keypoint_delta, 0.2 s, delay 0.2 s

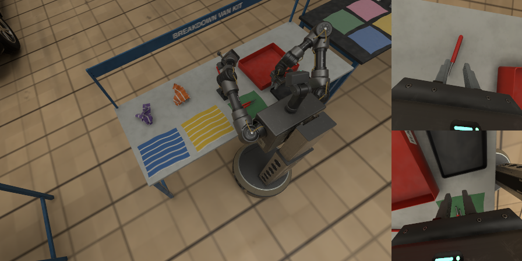R 477 1275 988, 0 100 0, 47 0 -88, 26. L 97 1308 1230, -17 88 45, 93 -1 37, 32. Base. Camera 1407, -8 89 45, 100 9 0

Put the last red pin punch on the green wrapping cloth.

R500500500500501500500500500 L477535533510493511506492522 B500500500
